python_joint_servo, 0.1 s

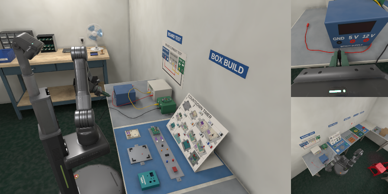R joints -70 39 92 116 -64 124, 353 370 901, 79 -21 -58, -26 -97 0, 10. Torso joints 409. Base. Camera -101 -1027 1715, 45 74 -50, 86 -52 1
arm.servo_j([-1.228, 0.687, 1.613, 2.019, -1.114, 2.171])
arm.gripper.move(0.010)
torso.move(0.409)
base.move(0.000, 0.000, 0.000)

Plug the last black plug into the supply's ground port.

arm.servo_j([-1.191, 0.684, 1.613, 2.005, -1.090, 2.151])
arm.gripper.move(0.000)
